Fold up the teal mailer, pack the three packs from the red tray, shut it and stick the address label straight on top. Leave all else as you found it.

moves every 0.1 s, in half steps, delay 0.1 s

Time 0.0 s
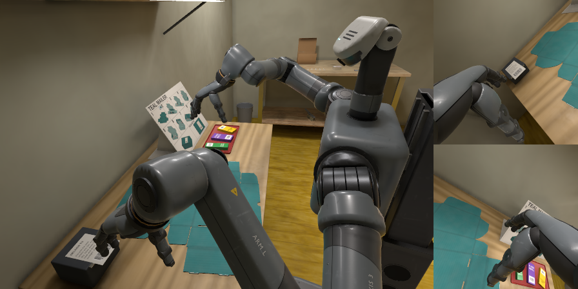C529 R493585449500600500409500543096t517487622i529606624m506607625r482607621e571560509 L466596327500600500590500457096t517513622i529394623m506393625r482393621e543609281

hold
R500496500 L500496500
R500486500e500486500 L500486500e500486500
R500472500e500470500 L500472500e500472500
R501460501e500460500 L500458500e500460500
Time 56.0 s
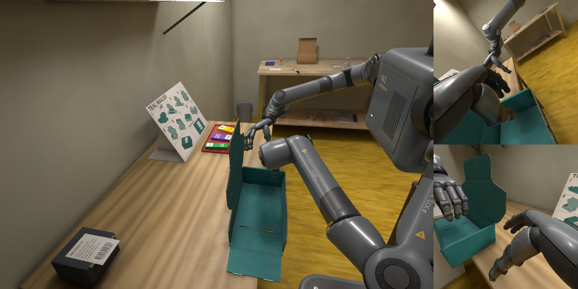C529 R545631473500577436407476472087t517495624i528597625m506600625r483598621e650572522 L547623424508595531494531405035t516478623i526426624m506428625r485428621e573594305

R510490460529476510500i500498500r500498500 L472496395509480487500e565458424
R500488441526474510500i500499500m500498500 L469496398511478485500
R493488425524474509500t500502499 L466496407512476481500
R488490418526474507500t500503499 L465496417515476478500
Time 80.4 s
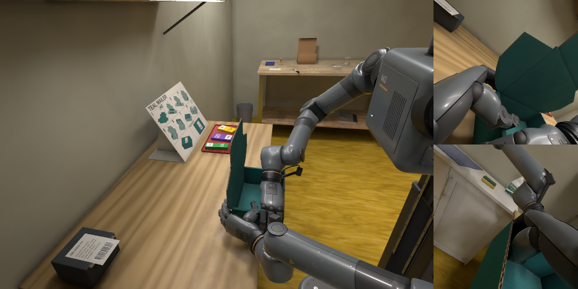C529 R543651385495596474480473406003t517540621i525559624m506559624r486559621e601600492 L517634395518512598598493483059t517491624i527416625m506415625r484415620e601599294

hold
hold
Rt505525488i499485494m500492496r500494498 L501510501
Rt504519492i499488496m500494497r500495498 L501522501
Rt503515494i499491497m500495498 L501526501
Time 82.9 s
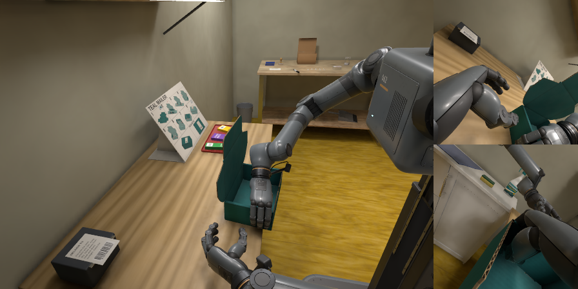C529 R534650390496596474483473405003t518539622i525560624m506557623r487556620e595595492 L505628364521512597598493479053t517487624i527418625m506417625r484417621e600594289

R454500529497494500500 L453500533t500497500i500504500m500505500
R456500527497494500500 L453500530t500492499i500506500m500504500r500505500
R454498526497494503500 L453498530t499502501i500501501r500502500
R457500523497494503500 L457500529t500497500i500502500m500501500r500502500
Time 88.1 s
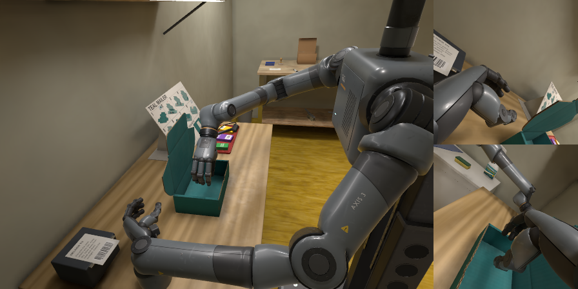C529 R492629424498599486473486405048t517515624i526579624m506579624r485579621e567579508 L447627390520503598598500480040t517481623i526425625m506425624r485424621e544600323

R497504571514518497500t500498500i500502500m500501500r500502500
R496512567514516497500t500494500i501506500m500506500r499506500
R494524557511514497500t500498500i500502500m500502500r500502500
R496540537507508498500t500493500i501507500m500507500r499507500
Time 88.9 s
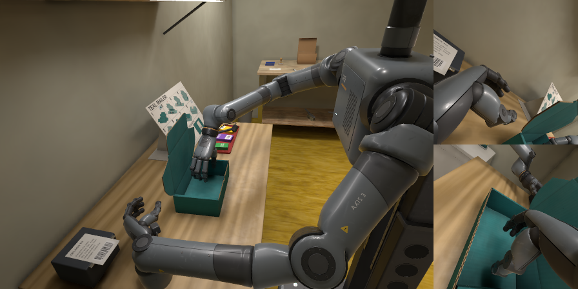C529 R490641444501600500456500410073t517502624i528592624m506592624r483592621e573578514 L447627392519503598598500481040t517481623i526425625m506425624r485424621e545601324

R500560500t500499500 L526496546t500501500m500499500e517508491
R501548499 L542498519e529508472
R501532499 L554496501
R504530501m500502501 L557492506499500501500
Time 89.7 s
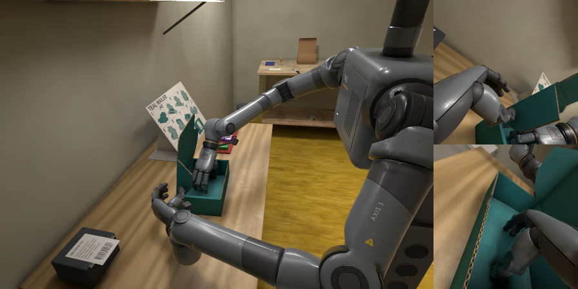C529 R490653444499600499456499410076t517498623i528592624m506590624r483593621e572583510 L465625406519505598598500481035t516476623i526425625m506424625r485425621e556604315

Rm500507502 L506490544t501489498i499507499m500503499r500505500
Rt501505501 L497494533t502475493i499514497m500507498r500505500
Rt501505501m500507501 L494498524t503472491i499516496m500509498r500504500
L491500519499500499500t503482494i499512497m500506499r500504499
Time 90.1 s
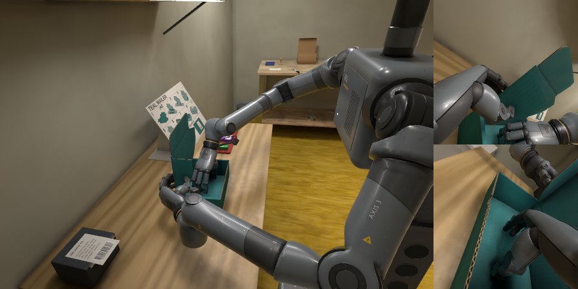C529 R490653444498600499456499410076t516499623i528592625m506591624r483593621e573583510 L468622415519507598598501480023t517469622i526431624m506429624r485429621e555603315

Ri500502499m500508501 L492500517t502488496i499513497m500506499
L494500516t501490497i499512497m500506499r500503500
Rt501505500 L494500516500500500500t501490497i499511497m500505499
Rt501506501i500500499m500509502 L494502519t502487495i499512496m500505499r500502500
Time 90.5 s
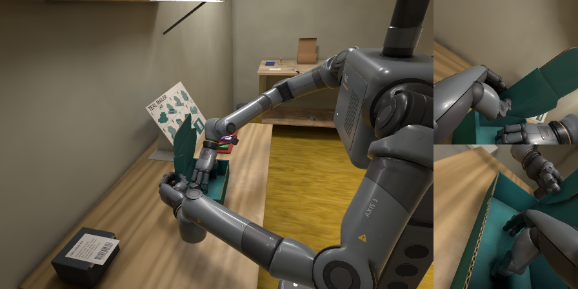C529 R490653444499600499456499410076t517499624i528594625m506591624r483593621e573583510 L467622417519507598598500481002t517457619i525440622m506437622r486434620e554603316

Ri500499500m500510502 L494502521t503485494i499513496m500505499r500503500
Rt500507501m500511502 L495502523t503484494m500506499
Rt500508501 L497502524t503483492i499514495m500506498r500503500
R507530501m500511501 L498502523t503481491i499516494m500508497r500504499e489494506
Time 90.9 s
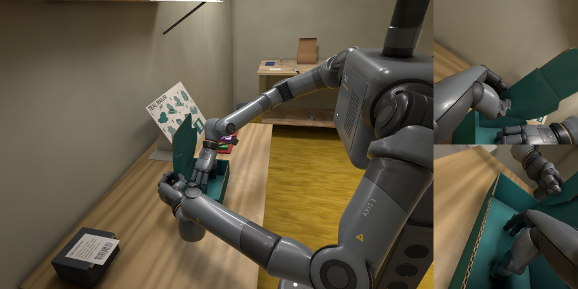C529 R489653444498600500456499410077t518498624i528593624m506591624r483593621e573583510 L466622418518507598598500482001t517456619i525440623m506438623r486436620e553603317

Rt499509500m500512501 Li499517494m500509497
L502502518t504480491r500505499
Rt499510500 Lt504479490i499517493m500509496
Rt499510501 L503502514t505478489i499518493
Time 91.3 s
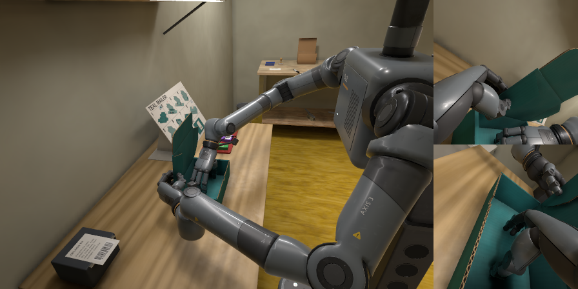C529 R489653444498600500456499410078t518499623i528593624m506594624r483593621e573583510 L466622419518507598598500482000t516457620i525441623m506439623r486437621e552602317

L505502510497502500500t504480490i499515494r500505498
Rt499510501m500509502 L505502507t503486494i499511496m500507497
L504502504t502491497i500507498m500505498r500503499
Rm500508502 L503502503499502499500t501497499i500503499m500502499r500501500
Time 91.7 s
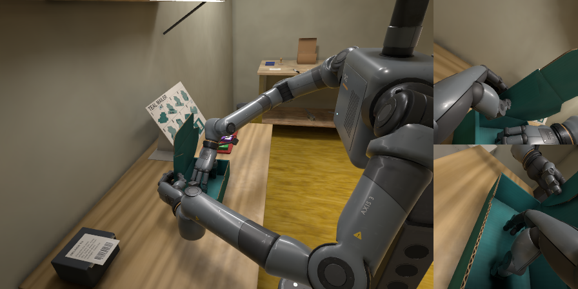C529 R489653445498600500455499410078t517500623i528593624m506594624r483593621e573583511 L466622418518508598598501482000t516457620i525441623m506439623r486436621e552602316

Rt499509501 L503502500t500500499i500499500m500500499r500501500
R506530497m500507501 L501502496497502500500t500501500i500499500m500499500r500500499
Rm500506501 L500502492t501500500m500501500r500501499
L498502487t501500500m500501500r500501499
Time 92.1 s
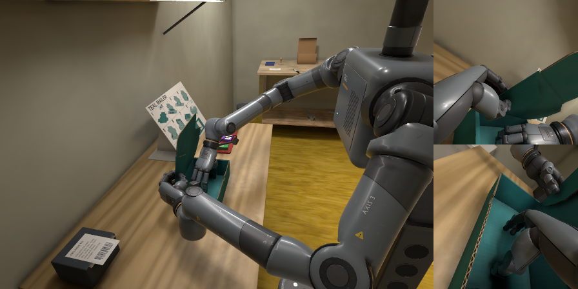C529 R490653445498600499455498410077t517501624i528593625m506595625r483593621e573583511 L467622418519509598598501481005t515459620i525439624m506436624r486433622e552601315

Rt499508501m500505501 L498502485499500499500t501502500i500499500m500499499r500499499
Rm500504501 L495502479t501514502i501491500m500492499r499494499
Rm500503501 L492502473499500499500t502512502i500495500m500497499r500499499
L489504468t502518502i501490500m500492500r499495500
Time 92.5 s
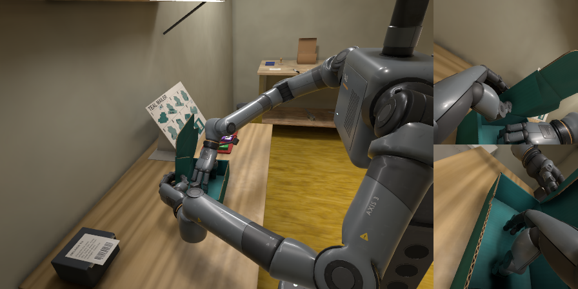C529 R490653444498600500456499410076t516502624i528593625m506596625r483593621e573583510 L468621415519510598598501481015t515464621i525434624m506432624r485430621e553600313

Rm500502501 L486506460m500497500r500498500
Rt501505500i500497500m500501500 L476506440499500499500t500511501i501490500m500492501r499492500
Rt501509501i500494501m500498500 L470504426i500496500r500495500
R503530503t501514501i499493501m500496500 L477504449m500498500r500497500
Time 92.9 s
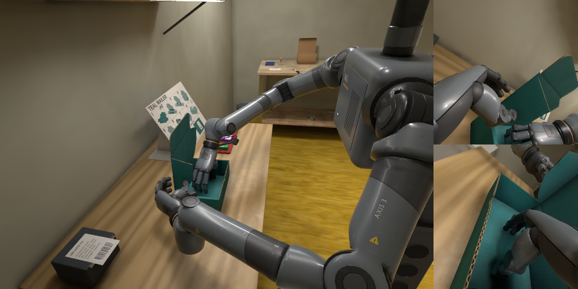C529 R490653444498600500456499410076t516501624i528593625m506596625r483593621e573583510 L466621405519511598598500481041t517481623i526424624m506425624r485425621e556600311

Rt501511501i500496501 Lt500501500
Rt501509500i500498500m500498500 Lm500501500
hold
hold
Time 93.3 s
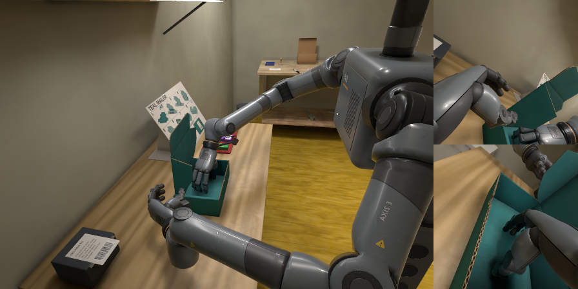C529 R490653444499600499456499410076t516500624i528591625m506595624r483593621e572583510 L464622399519511598598500481046t517484623i526422624m506423624r485422621e557600310

Rt501507501 L494504500
Rt501505501i500499501m500498501 L506504497495504506500e500492489
Rt501504501i500500501 L524506489484510515500
R507516504m500499501 L538510486478514521500
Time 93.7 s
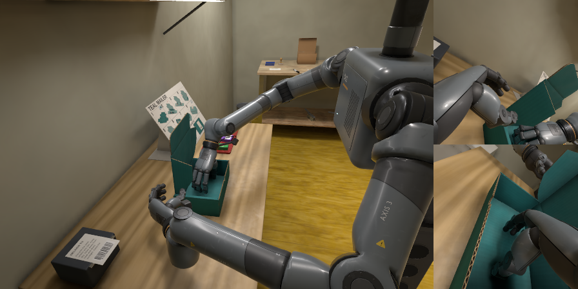C529 R490653444499600499456499410076t516500623i528591625m506594624r483593621e572583510 L465622398520514597598503479046t517484623i526422624m506422625r485422621e557599309

R510494504t501501501i500502500r500501500 L542510484476516524500
R517460499t501498500i500503499m500500501r500502500 L543508483476516524500
R527420495t500496499i500504499m500501500r500502500 L546504483476516524500
R535400494 L550502484477516525500t500501500m500499500
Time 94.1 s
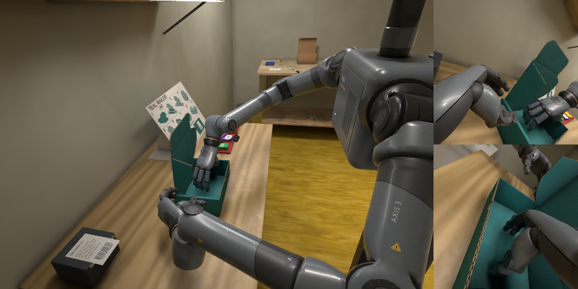C529 R491650444500600500456500410076t517501624i528593625m506594625r483594621e574581512 L473624395526533591594513468046t517484623i526422624m506422625r485422621e560595302

R537400496499502499500t500498500i500501500r500501500 L550502484477518525500
R530418506493508496500t500503501i500498501r500498500 L547502484476516524500e514464467
R519444523486514495500t501509501i500494501m500498500 L545504484474516525500e513460466
R511466535479520494500t500505500i500495500m500495500r500496500 L545504487476516524500i500499500r500499500e513460468
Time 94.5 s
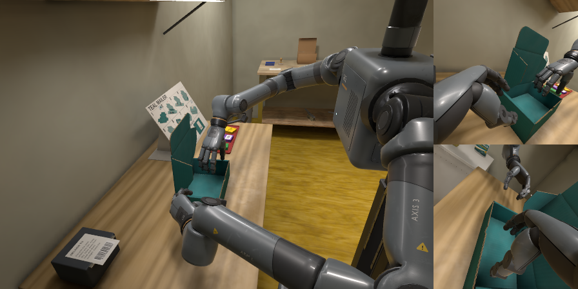C529 R499628444501600496453497412078t517500624i528594625m506596625r483594621e579573519 L485626390528556578585524453047t517485623i526422624m506422625r485422621e564589295

R506480544474522493500m500495500r500496500 L546504488476516524500
R503488547473524491500t500502500i500497500m500495500r500495500 L548500495476516524500t500501500m500499500r500498500
R501494547473524491500t500501500i500499500m500499500e539490517 L544498505476514524500
R501496547473524491500t501513500i500493500m500497500r500495500 L538496524473512521500t500503500i500497500m500497500r500497500
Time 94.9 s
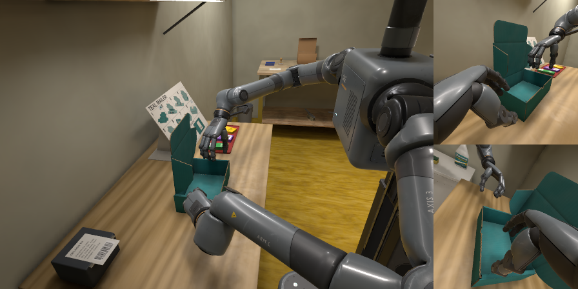C529 R500624452504598480440486421069t517504624i527589625m506590625r484590621e588571525 L494627388525572565575528440047t517485623i526421624m506421625r485421621e567580288

R502496548474524493500t500500499i500499500r500498500 L529492548470510518500
R502498548476524491500t500503500i500496500m500495500r500495500 L524488571471508517500t500504500i500496500m500496500r500496500
R503500547476524491500t499501500i500496500m500495500r500496500 L522486585471506517500
R503498544476524491500t500504500m500495500r500495500 L521484590468504517500t500504500i500497500m500497500r500497500
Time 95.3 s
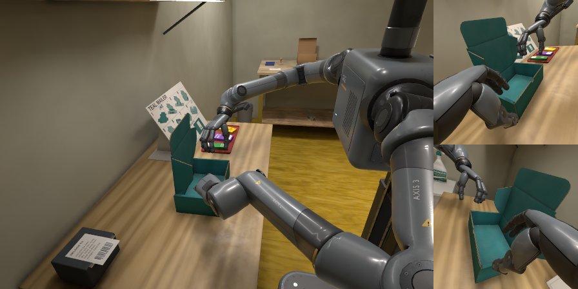C529 R500622462505591459424476439059t517509624i527585625m506586625r484584621e597570527 L501626399517588543566522428055t517489623i527418624m506418625r484417621e561572288

R505498545474524493500t500504500i500496500m500495500r500496500 L518484593467504518500t500504500i500497500m500497500r500497500
R502500545474522493500t500503500i500495500m500495500r500495500 L512486590468502517500i500497500m500497500
R500502544473522491500t500504500m500495500 L502490581472502515500t500504500i500496500m500496500r500497500
R497504541471522490500i500496500m500495500r500496500 L487498567475500512500r500497500
